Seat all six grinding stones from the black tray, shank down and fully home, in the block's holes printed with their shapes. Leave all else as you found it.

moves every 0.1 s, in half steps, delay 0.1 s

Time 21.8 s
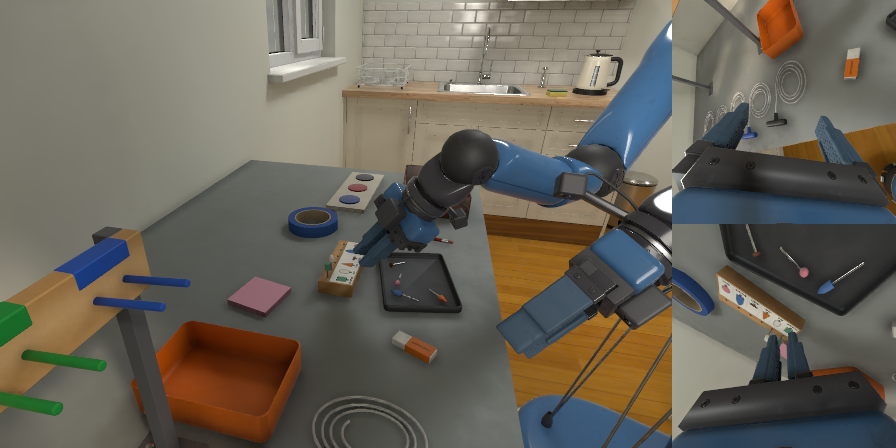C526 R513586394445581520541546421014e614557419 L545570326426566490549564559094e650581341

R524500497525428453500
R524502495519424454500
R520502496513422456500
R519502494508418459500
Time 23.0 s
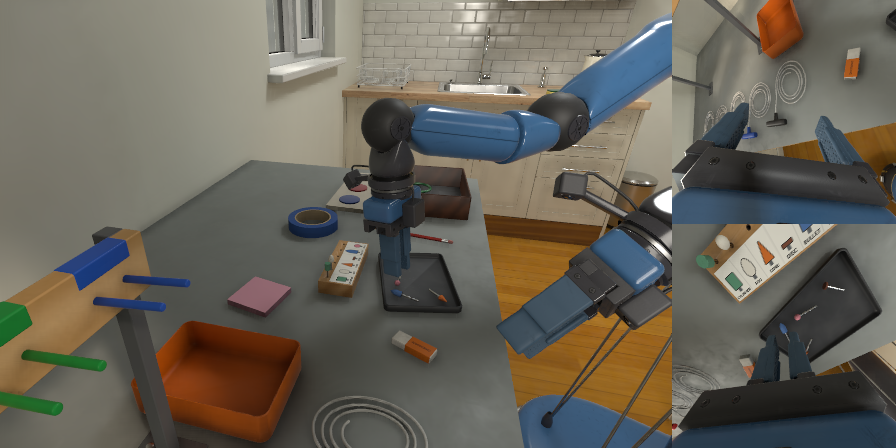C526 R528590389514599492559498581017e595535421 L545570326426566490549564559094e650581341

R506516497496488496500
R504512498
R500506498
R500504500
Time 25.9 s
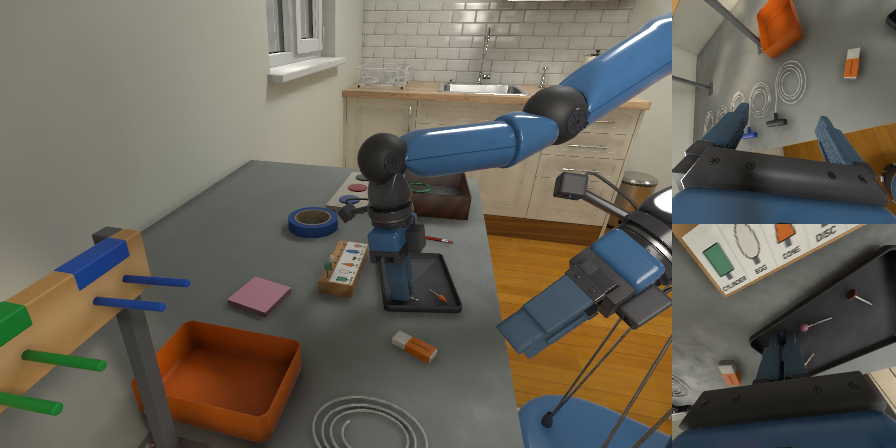C526 R530601388519598490548500588009e593533421 L545570326426566490549564559094e650581341

R496474504500500502500
R493462509503502506500
R486460518508502517500
R479462526515502531500
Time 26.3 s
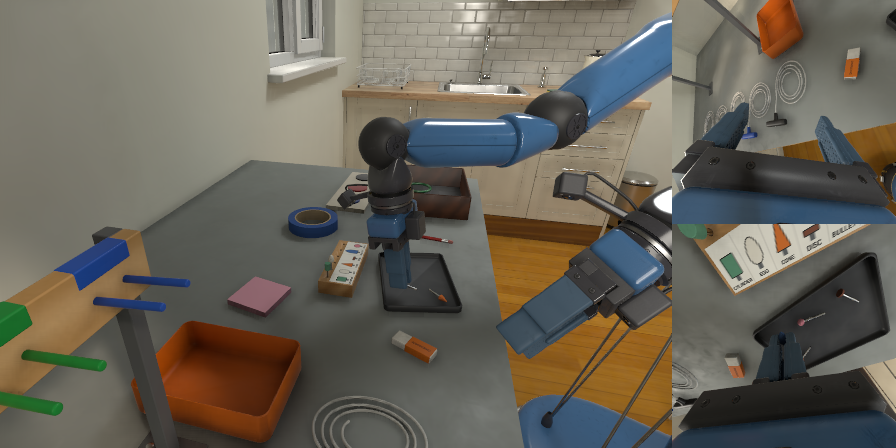C526 R528594389514599492549500587009e594535422 L545570326426566490549564559094e650581341

R474472535523504546500
R468480544529504559500
R465484550531500567500
R464482554534496569500
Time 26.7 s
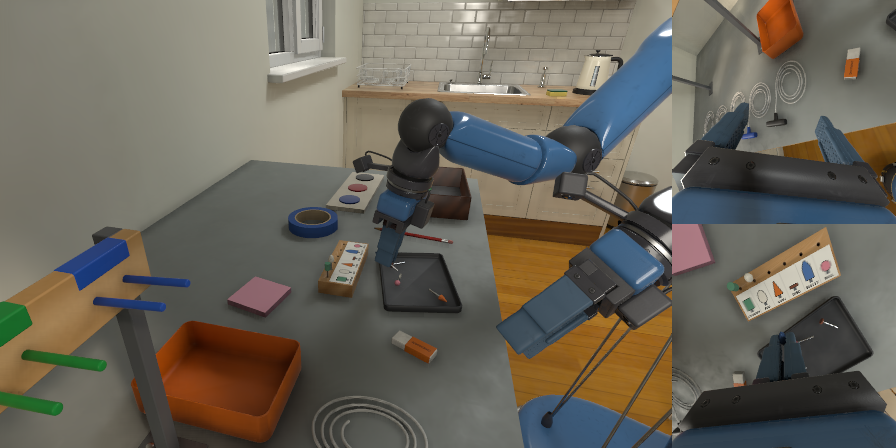C526 R522588398476597509550504586009e605550422 L545570326426566490549564559094e650581341

R462484556534492571500
R462484556534488571500
R463486552535484567500
R467490548535482563500
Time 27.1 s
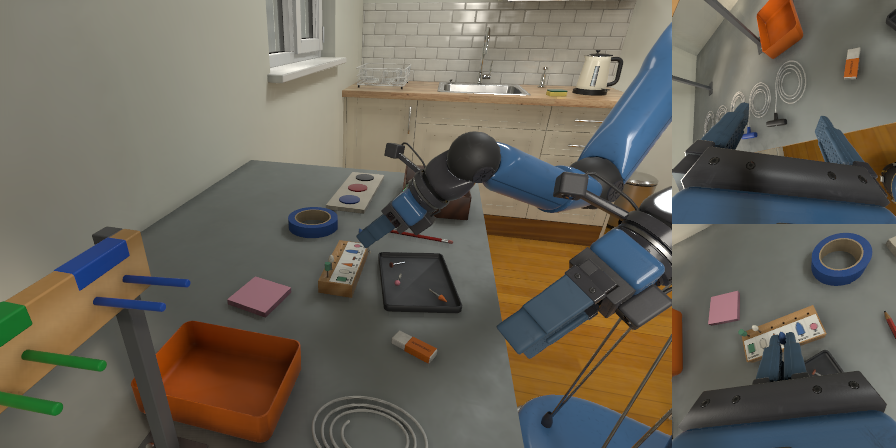C526 R513585410430567526541507591009e622565427 L545570326426566490549564559094e650581341

R470498539530482551500
R473508529522484536500
R478516516512490521500
R481520510507494509500
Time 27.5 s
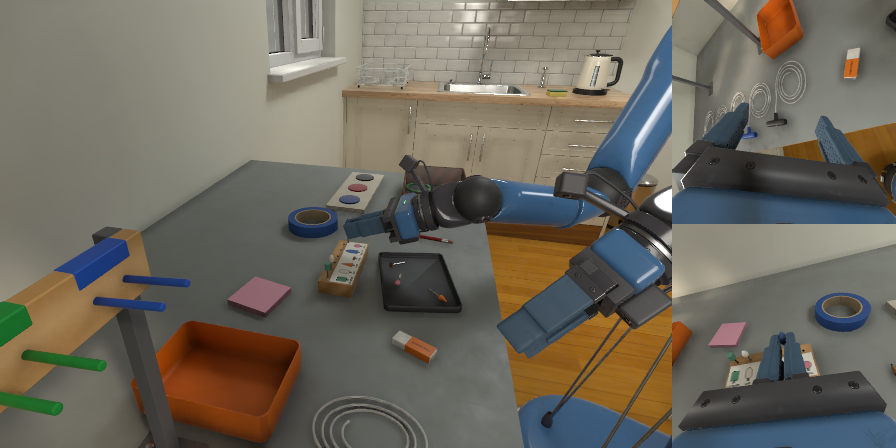C526 R507585418410535526528501596009e633573433 L545570326426566490549564559094e650581341

R488516505502498504500
R494510503500500502500
hold
hold
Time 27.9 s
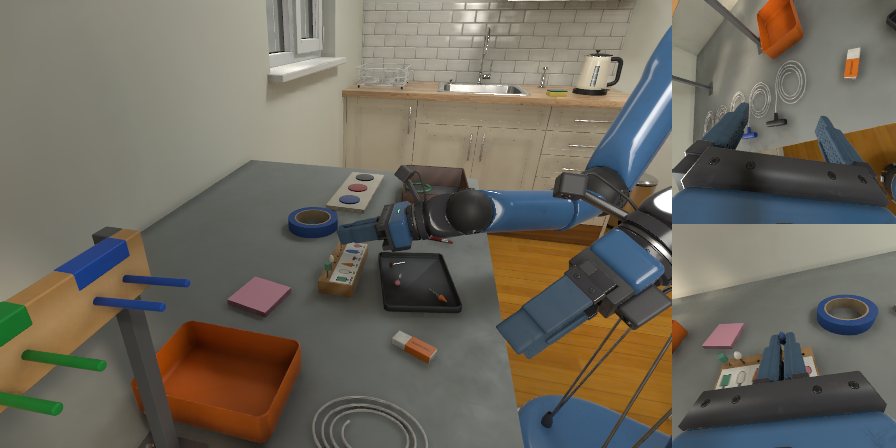C526 R504588419409532525527500596009e632572434 L545570326426566490549564559094e650581341

hold
R500502500
R500504500
R500504500
R500504500
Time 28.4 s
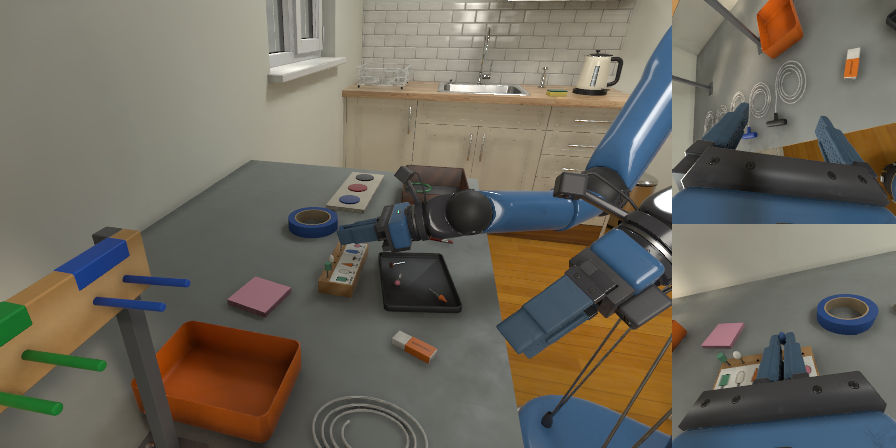C526 R504589419409532525527500596009e632572434 L545570326426566490549564559094e650581341

R502504500
R502504500
hold
R500504500
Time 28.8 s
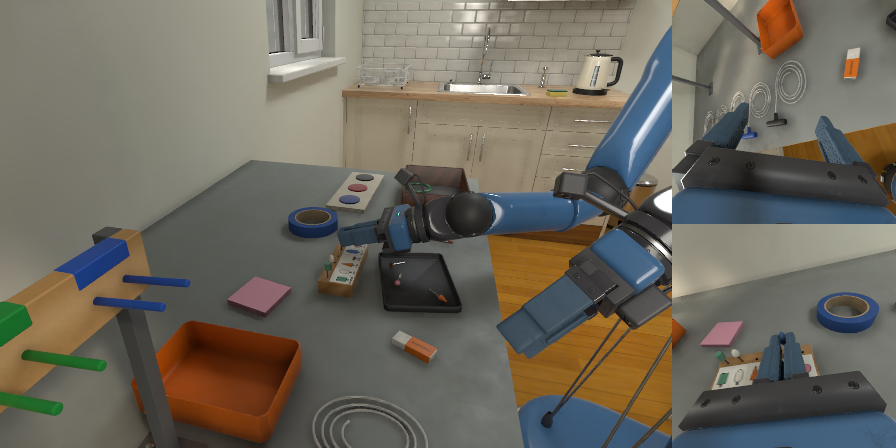C526 R504590419409532525527500596009e632573434 L545570326426566490549564559094e650581341

hold
hold
hold
hold
R500506500
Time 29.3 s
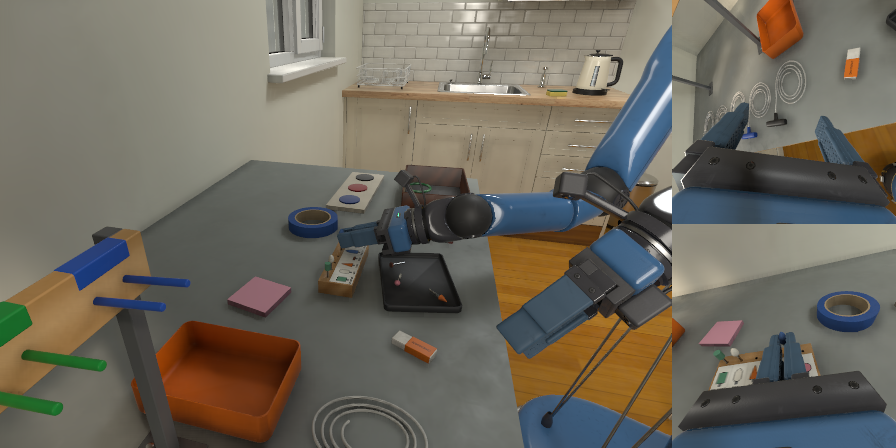C526 R504590419409532525527500596009e632573434 L545570326426566490549564559094e650581341

R500512500
R500512500
R502510500500500500505
hold
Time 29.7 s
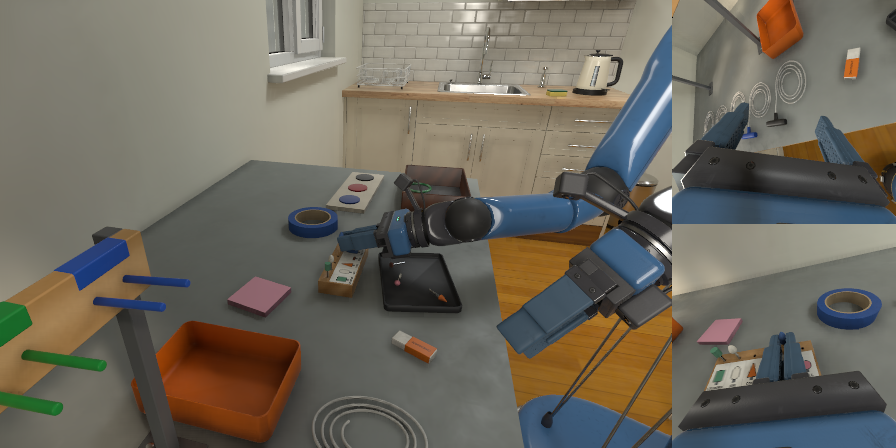C526 R504592419409532525527500596009e632572434 L545570326426566490549564559094e650581341

hold
R500500500
hold
hold
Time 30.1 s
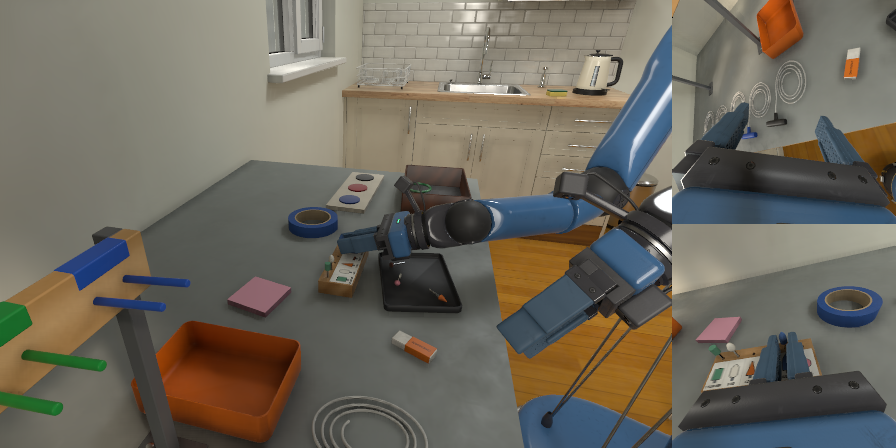C526 R505593419409532525527500596014e632573434 L545570326426566490549564559094e650581341

R502494500 L500500504502502498500
R508488499 L501504512504506498500
R520478498 L503512532513514495500
R530468499496504498500 L504520556523524489484
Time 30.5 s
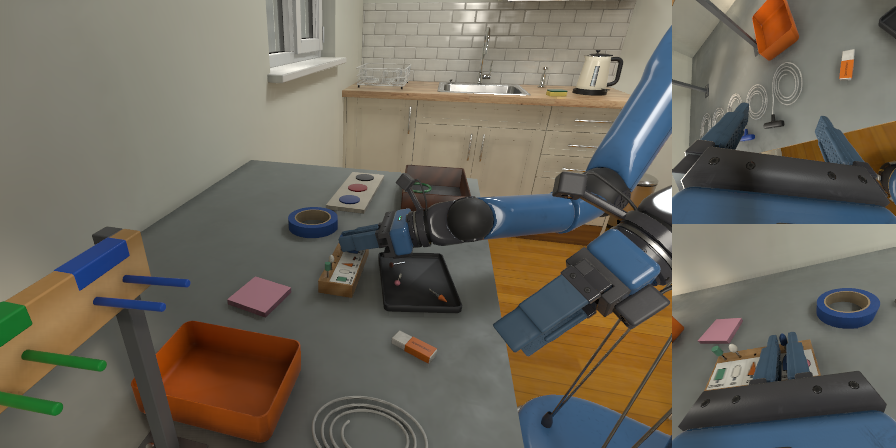C526 R506591419409532525527500596014e633573434 L545571328427568494552561559094e650581341

R541460510484512498500 L505530584533532484500
R555458526472520497500 L507538606538536482460
R567460545455528495500 L509542618542536481463
R576464556443532492500 L509544624546534479460
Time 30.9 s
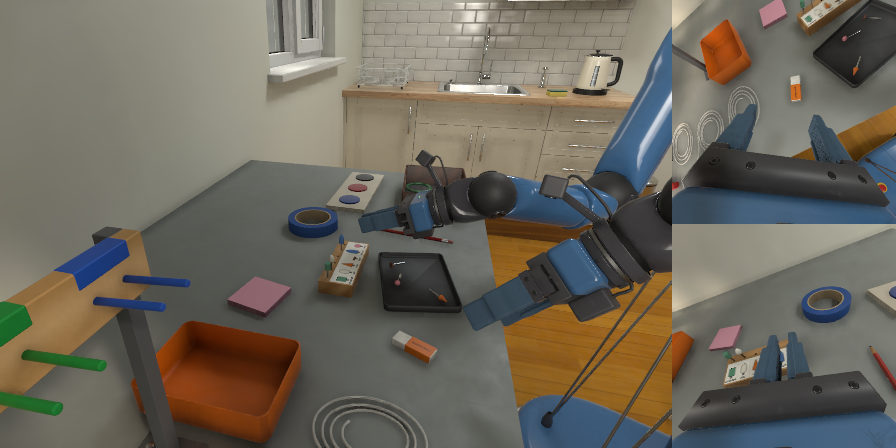C526 R517583422412539529537515592014e639576436 L546578348438573529572539557067e647581341

R585464563439528491500 L509544622546532479465
R588464567439522491500 L506542614544530479474
R585468565441512490500 L504536594536524484500
R579472560445504492500 L502530572527516487500
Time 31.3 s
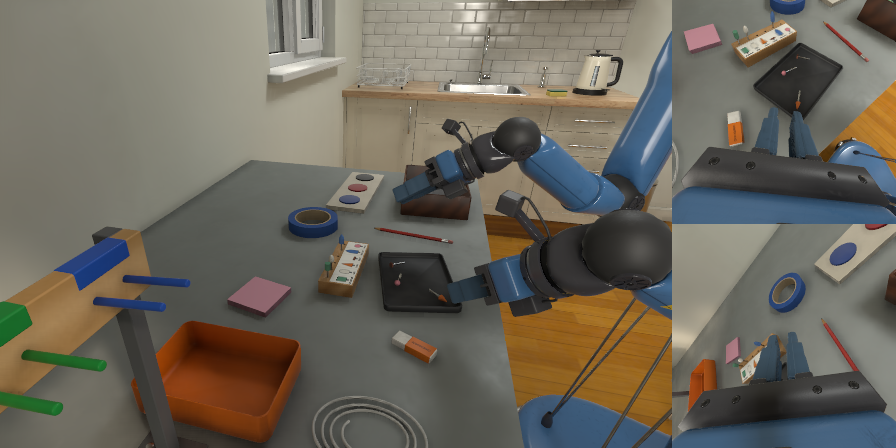C526 R535575436421558522555550568014e648579442 L547588374460564565588509546019e645581341

R563478546455498493500 L499524548515508492500
R548484533467494495500 L497520528508504497500
R528492521480496498500 L497512512
R511496509490498499500 L498504504
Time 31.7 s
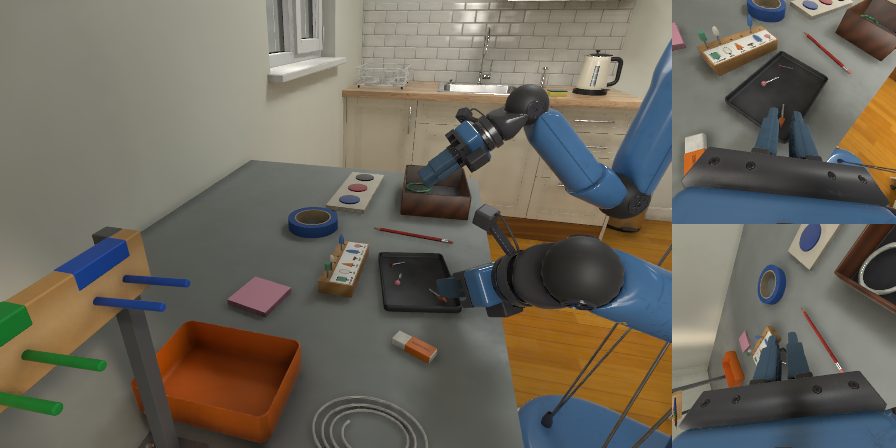C526 R548570446424565501556565551014e656581448 L547593384467559574591500541019e643581342

hold
R500500502 L500502500
hold
hold
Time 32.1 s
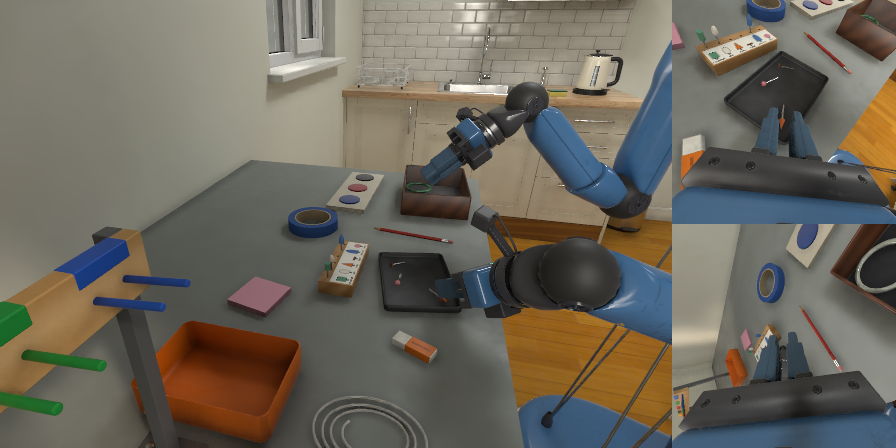C526 R549570446424565498556567550014e657581449 L546594384467559574591500541019e643581342

L499508506500498500497
L495516511500496500496
L493518513
L494518515
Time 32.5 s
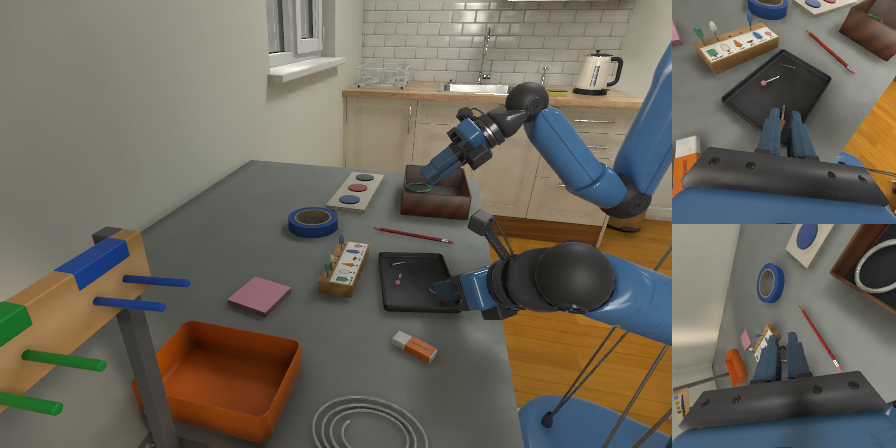C526 R549570446424565499556567550014e657581449 L546596385465559573590500543015e643581342

L495514513
L497508508
hold
hold
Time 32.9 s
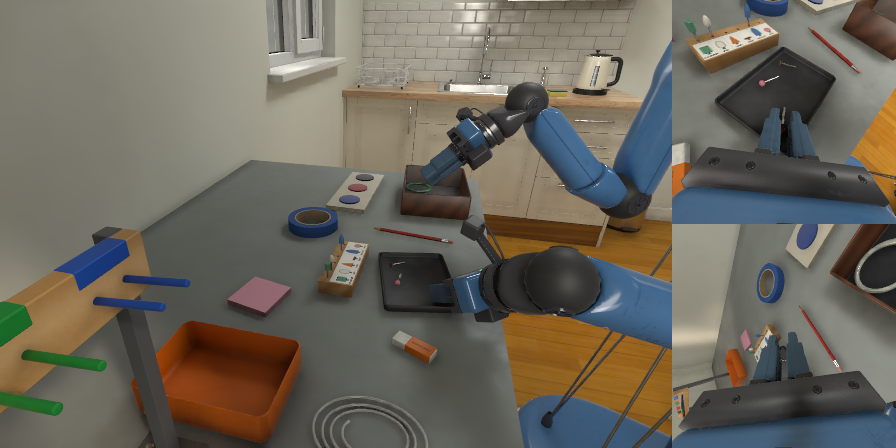C526 R549570446424565499556567550014e657581449 L544599388465559573590500543015e643581342

L500500500500500500497
hold
hold
L500500500500500500497
hold
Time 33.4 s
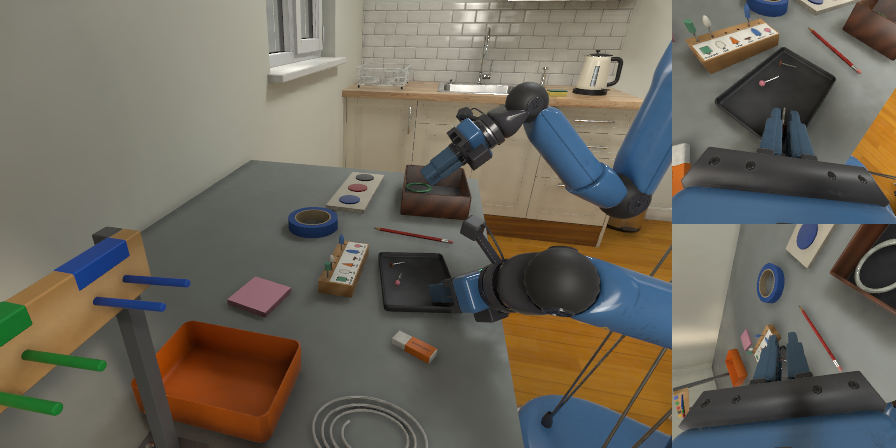C526 R549570446424565499556567550014e657581449 L544599388465559573590500543012e643581342

L500500500500500500497
hold
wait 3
L502496496
L503490494
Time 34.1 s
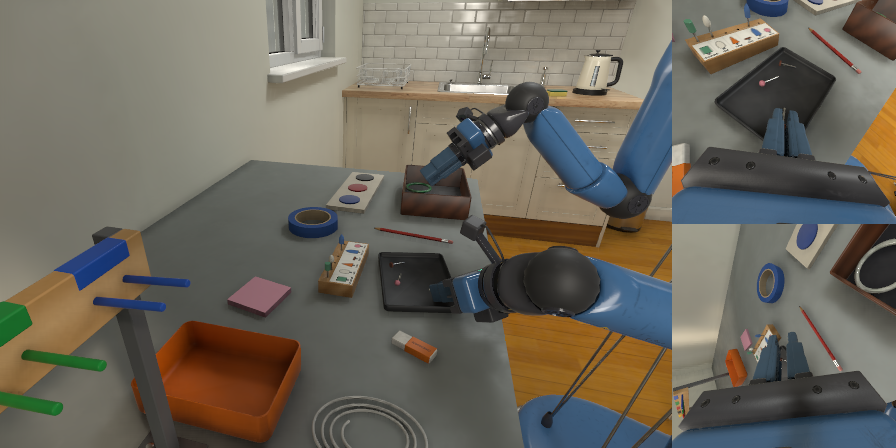C526 R549570446424565499556567550014e657581449 L544599388465559573590500543008e643581342

L505480487498500500500
L504472483494502503500
L497468490485510510500
L486472501474518517500
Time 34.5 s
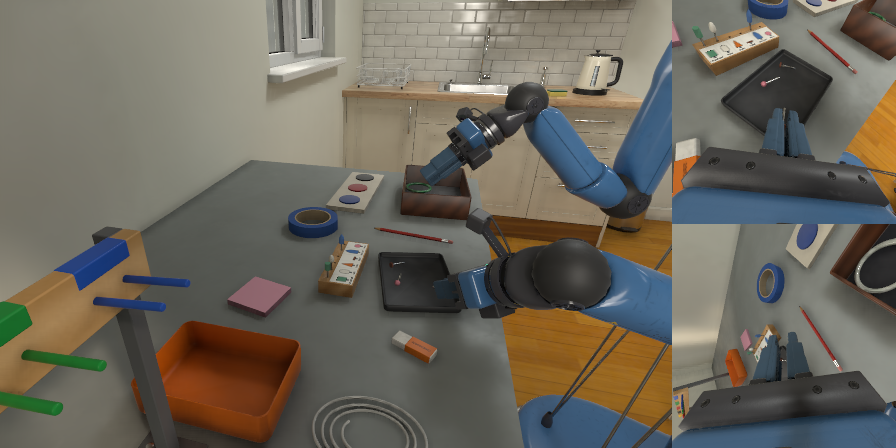C526 R549570446424565499556567550014e657581449 L545595385465560572591502542008e643581342

R500500500 L472480517460528522500
L461486530449538528500
L454488537445542532500
L452488537443546532500
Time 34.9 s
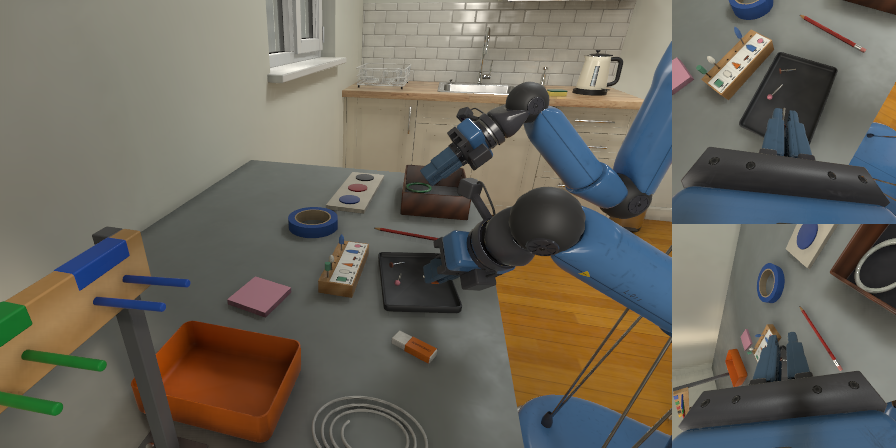C526 R549570446424565499556567550014e657581449 L540590388468574559595527518008e631578345

L452488535443548528500
L449488534442548526500
L449490534442550526500
L449492534444550524500
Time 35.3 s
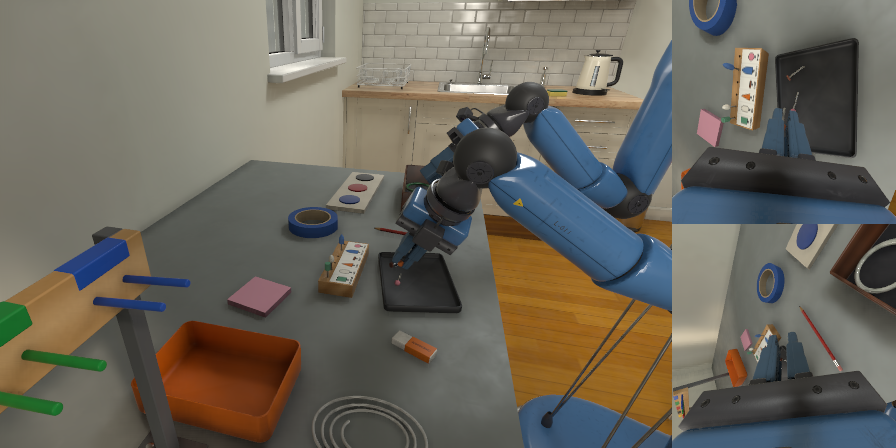C526 R549570446424565499556567550014e657581449 L528588396467588534584544467008e615572354

L449492532444550520500
L449492532442550520500
L451492529442550518500
L454494525445546516500
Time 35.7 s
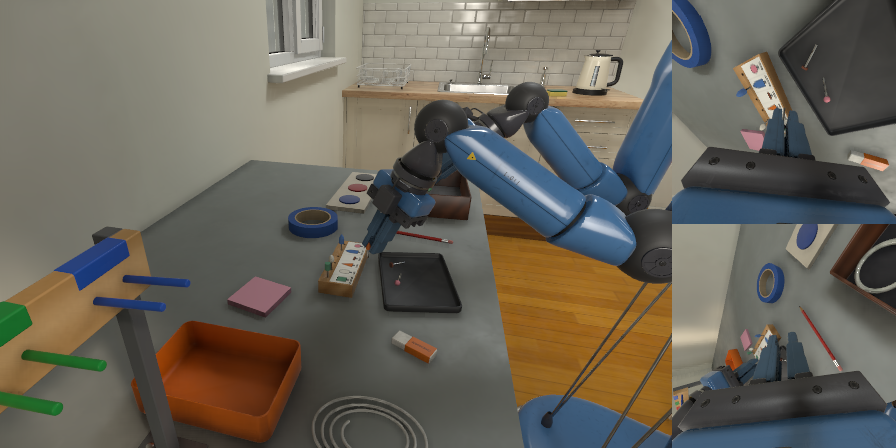C526 R549570446424565499556566550014e657581449 L516586403461592507555530422008e605563366

L458502519455538511500
L463510512467528508500
L472514505483516506500
L482518500494506503500
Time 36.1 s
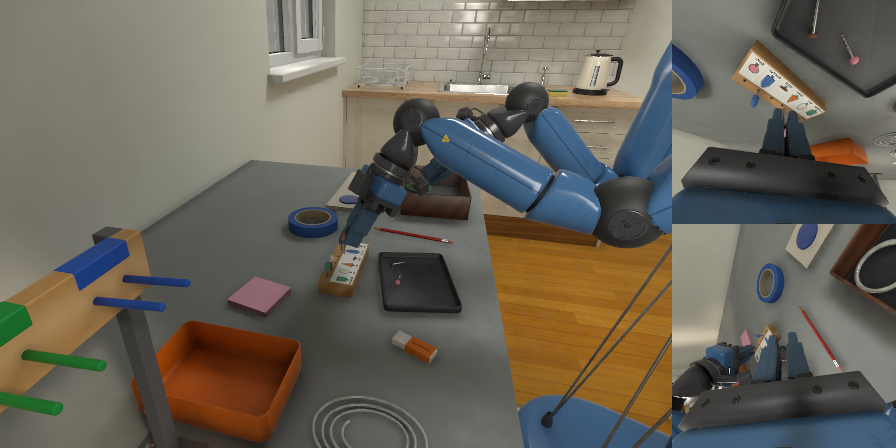C526 R549570447424565499556567550014e657581449 L507587408453588488527501404008e600556375

L488514497
L494506499
L498504498
hold
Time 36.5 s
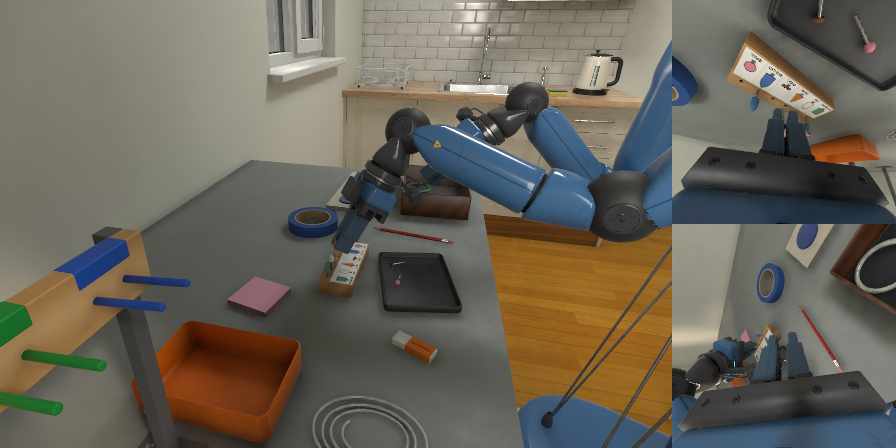C526 R549570446424565499556567550014e657581449 L503590408452587487525499403008e599555375

L502500500
hold
hold
L500500500
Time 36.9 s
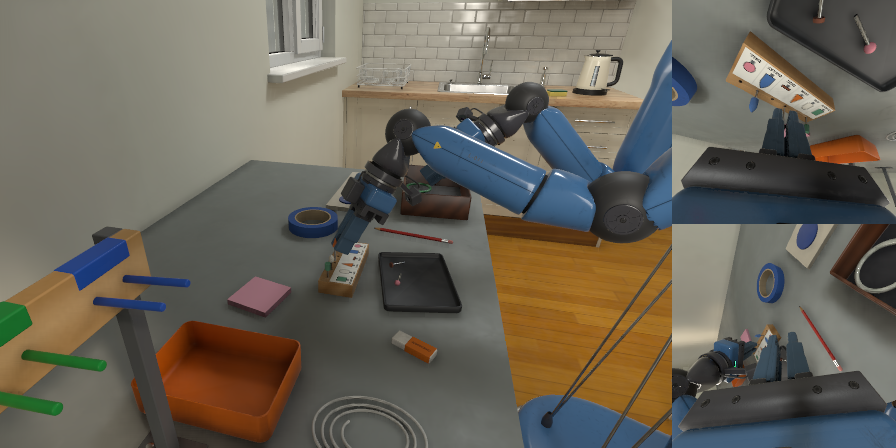C526 R549570446424565499556567550014e657581449 L504590408452587487525499403008e599555375

L500504498
L500504498
L500504500
L500502500
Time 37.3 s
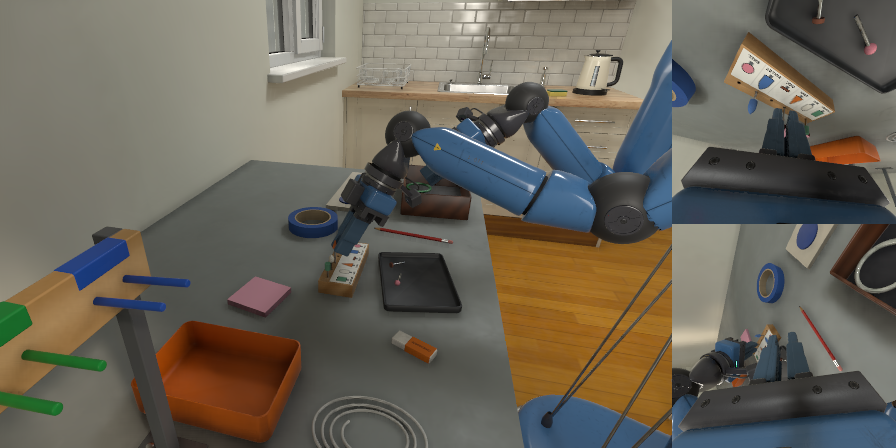C526 R549570446424565499556567550014e657581449 L503591407452587487525499403008e599555375

L502502500
L502504500
L500504500
hold
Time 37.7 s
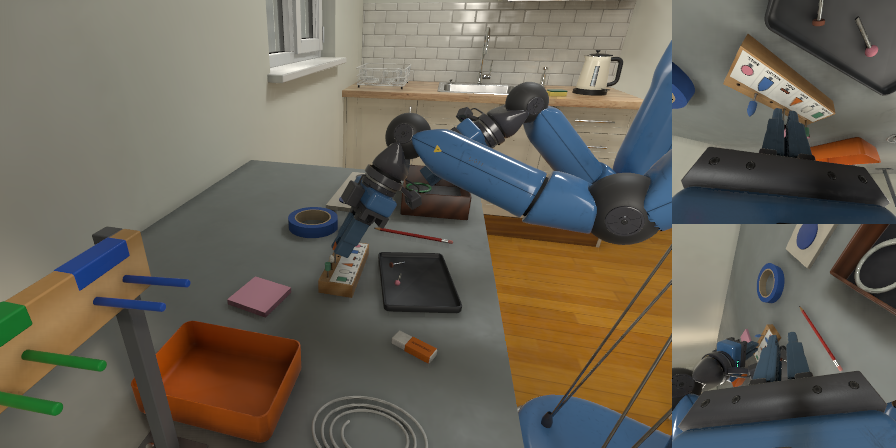C526 R549570446424565499556567550014e657581449 L504592407452587487525499403008e599555375

hold
hold
L500506500
L500512500
L502514500
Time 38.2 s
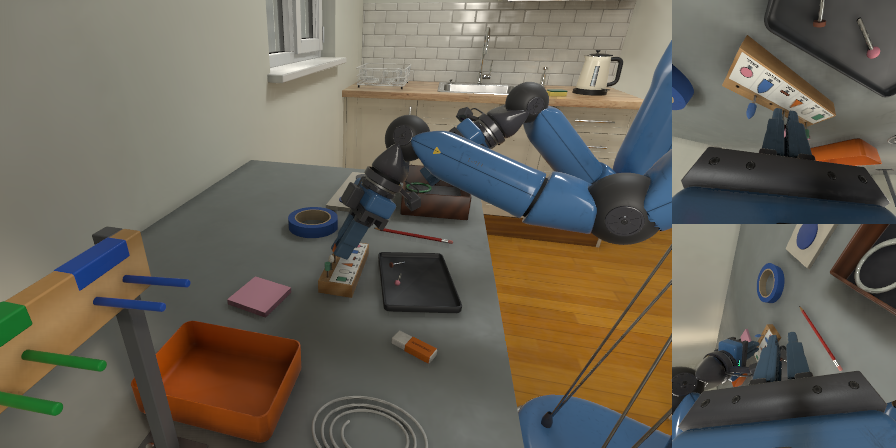C526 R549570446424565499556567550014e657581449 L503593407452587487525499403008e599555375

L500510500500500500505
L500506500
hold
hold
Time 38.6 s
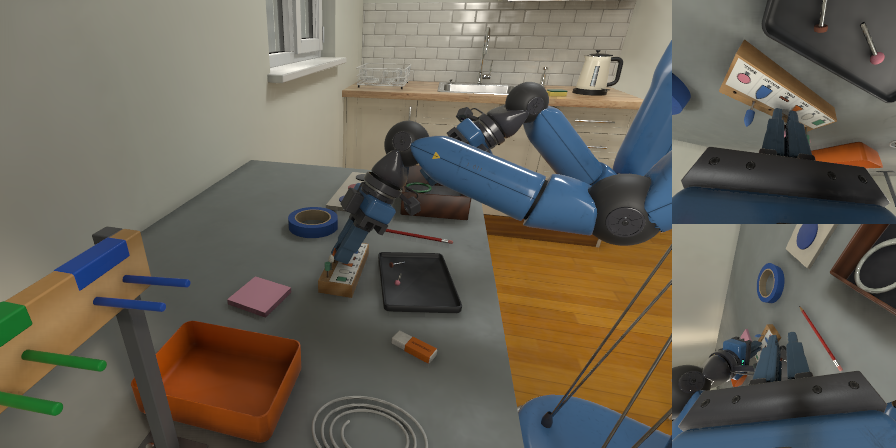C526 R549570446424565499556567550014e657581449 L503595407452587487525499403008e600556375

hold
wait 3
L504494502
L508490501
L516480502
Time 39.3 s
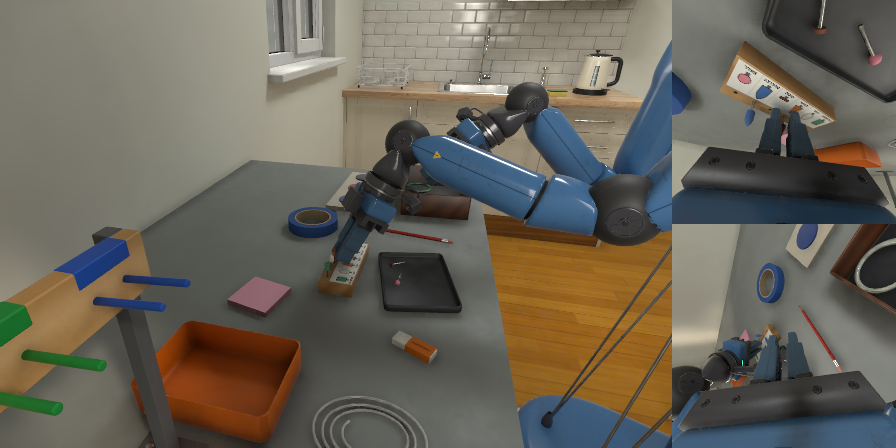C526 R549570446424565499556567550014e657581449 L504594408452587487525499403013e600556375

L525472503504496496500
L530472499515488486500
L531478493526478477500
L532490482538466464500
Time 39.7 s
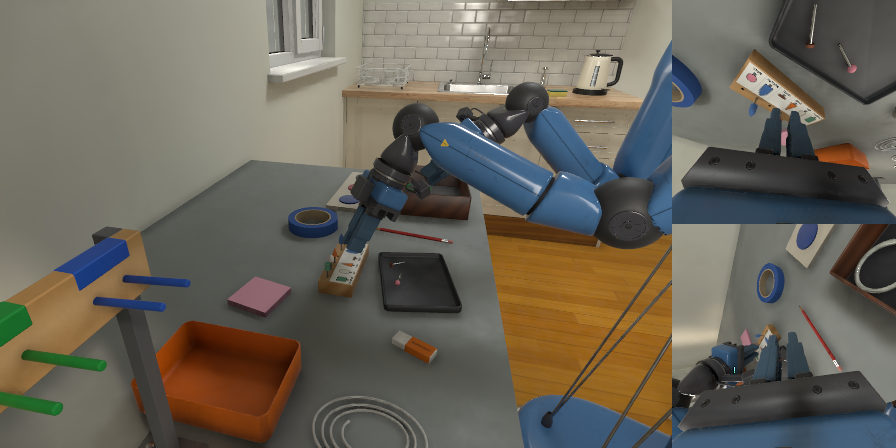C526 R549570447424565499556567550014e657581449 L510589408459591491531505405013e601557374

L532498476549458452503
L531502473553456446500
L533502470552456444505
L535502468552456442500
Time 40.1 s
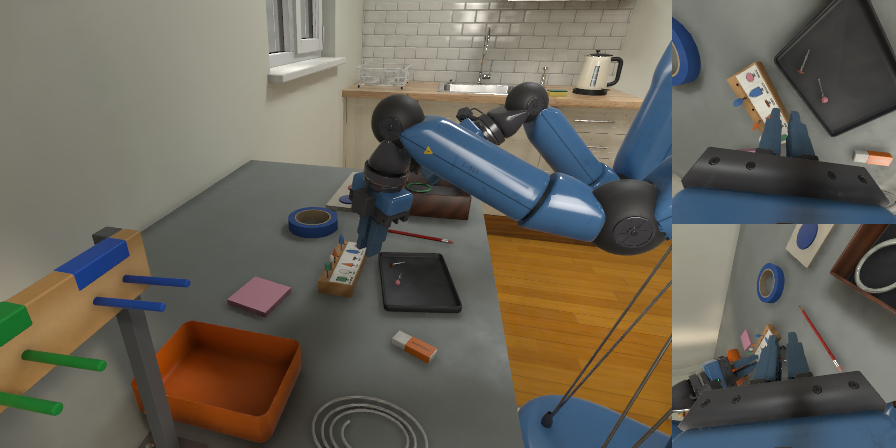C526 R549570446424565499556567550014e657581449 L517588403491598519563520425013e594555367

L533502466552460442500
L531504467550464444500
L529506469549468447500
L524510477539476456500
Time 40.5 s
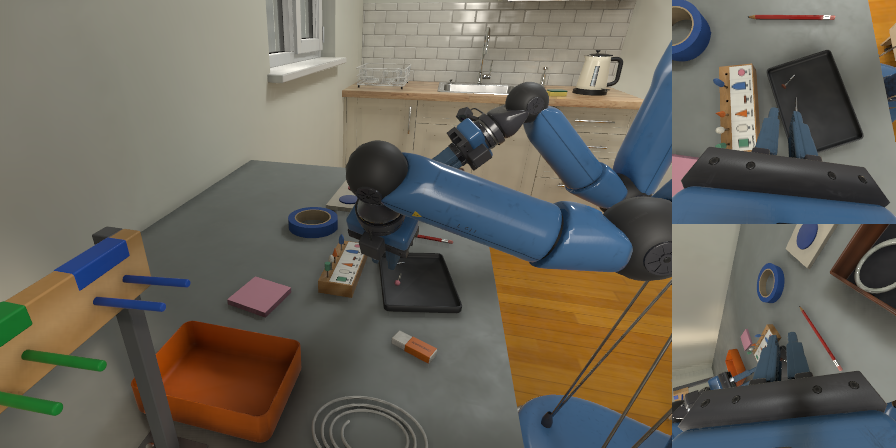C526 R549570446424565499556567550014e657581449 L524589396519580556588511455018e591555353

L517512486529484469500
L512514499516490482500
L509516505
L507512507502500498500
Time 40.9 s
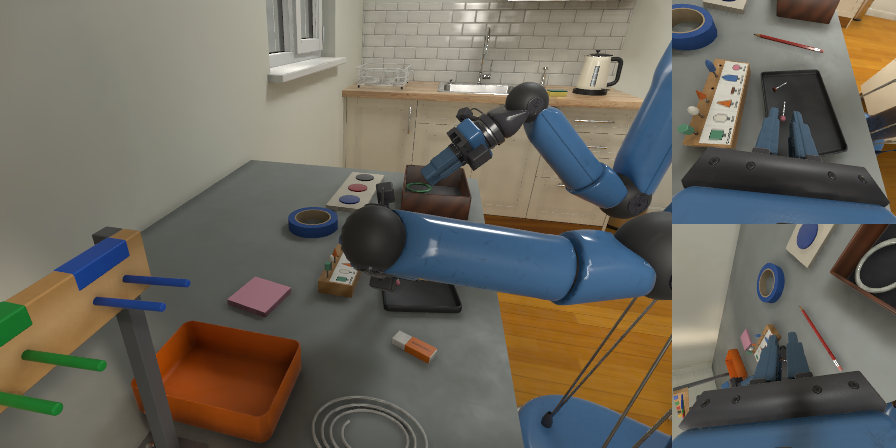C526 R549570446424565499556567550014e657581449 L528592394526563573594500466018e592557346

L502508504
hold
L500500500
hold
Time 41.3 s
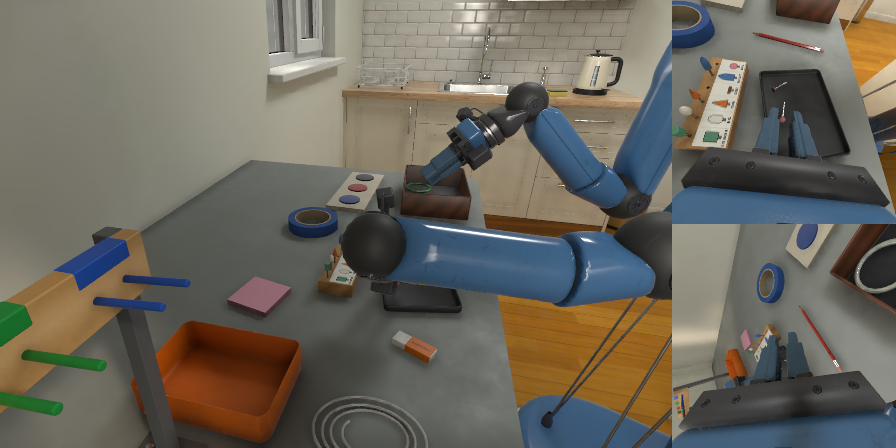C526 R549570446424565499556567550014e657581449 L528593395527563573594500466018e592557346

hold
hold
L503508506500500502497
L505516512500502502496
L505520513500502500500
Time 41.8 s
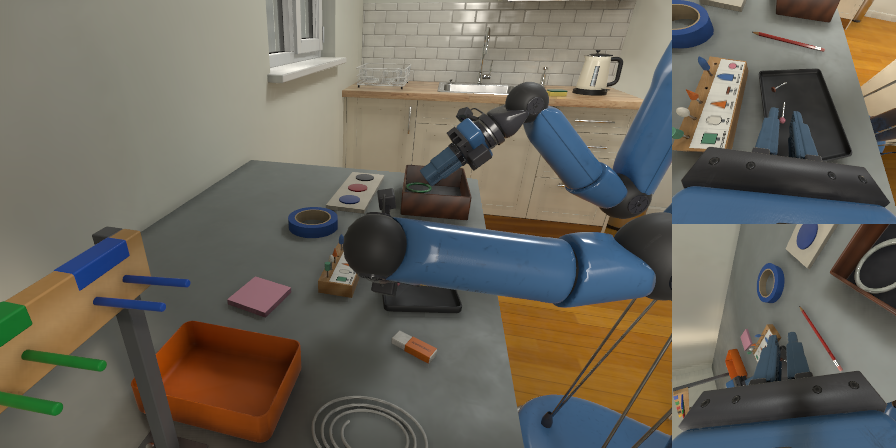C526 R549570446424565499556567550014e657581449 L529595396527563573594500465018e593557347

L505518513
L505514512
L503510508
L502504504
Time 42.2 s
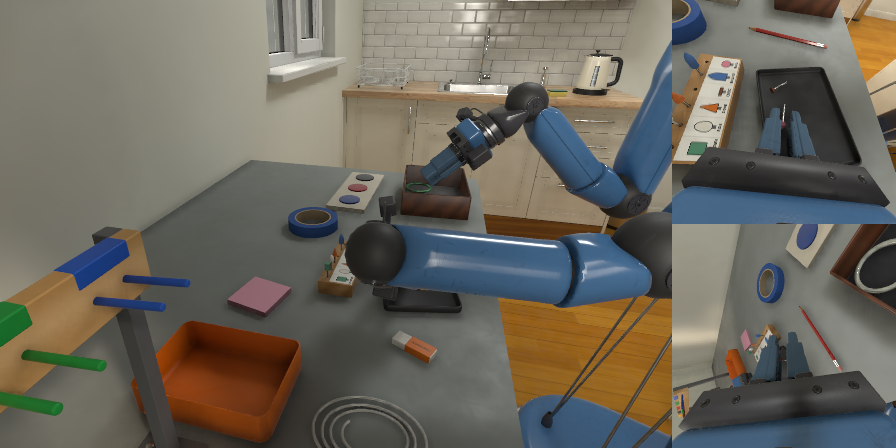C526 R549570446424565499556567550014e657581449 L530599398527563573594500465014e593558348

hold
hold
L500500500500500500497
L500500500500500500496
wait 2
